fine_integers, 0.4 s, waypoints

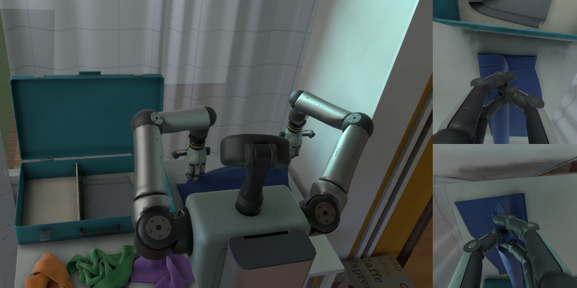R 607 -415 183, 6 -1 -100, -100 -1 -6, 0, tips 0 -4 144, 23 -9 140, 0 13 148, -23 -8 141. L 582 -14 142, 0 -1 -100, 100 1 0, 0, tips 0 -2 141, 23 9 140, 0 -16 149, -23 10 140. Base. Camera -726 416 1320, 75 -29 -59, -27 -96 13
60665,-41520,18264,-22046,21873,-857,0,0,-392,14362,2303,-895,14033,0,1297,14792,-2303,-768,14105,58249,-1422,14151,22004,22305,-179,0,0,-212,14064,2303,935,14034,0,-1636,14949,-2303,955,14038,0,0,0

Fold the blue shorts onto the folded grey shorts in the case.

62414,-41399,16850,-22008,21835,-943,0,0,1904,12844,2303,-985,13978,0,-902,13902,-2303,-1092,13907,59430,-1336,13323,22011,22305,-173,0,0,-1821,12942,2303,910,14032,0,1040,13866,-2303,964,14041,1,0,-1
